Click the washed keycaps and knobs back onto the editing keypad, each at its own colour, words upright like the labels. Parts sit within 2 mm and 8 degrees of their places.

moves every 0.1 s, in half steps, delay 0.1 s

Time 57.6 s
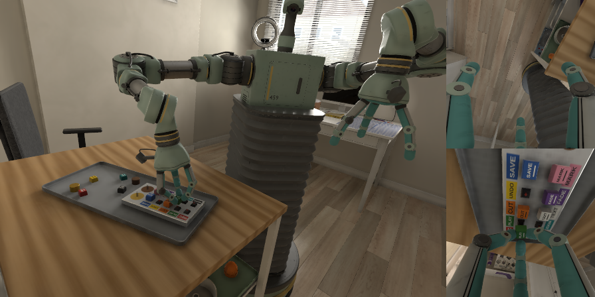C521 R481588384523597494568488572015t500483647i516509647m491506644e428514444 L588535377500600500401500483142t500582647i571459647m429459647e642485423

R502498502500510500500
R502500502500516500500
R502506504498516500500i495495497m499500500
R500514504t500504499
R500516504
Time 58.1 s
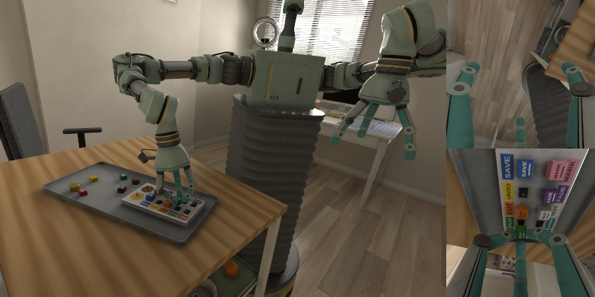C521 R481589384523597492574488566015t500483647i516509647m490505644e428515445 L588535377500600500401500483142t500582647i571459647m429459647e642485423

R500514502
R502510502i496496498m500501501
R502508502t500503499i497497499
R502504502t500501500i499499500m500499500
R502502502t500499500i501500500m499500499
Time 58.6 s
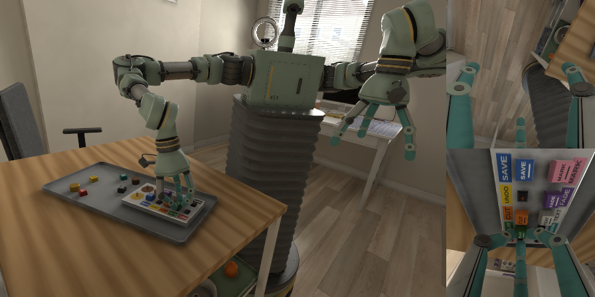C521 R481592384523597492574488566016t500483647i516509647m490506645e428516444 L588535377500600500401500483142t500582647i571459647m429459647e642485423

Rt500498500i502501500m498501500
Rt500496500i503501500m497502500
Rt500495500i504502500m496502500
Rt500495499i504502499m494503501
Ri502501500m494504502
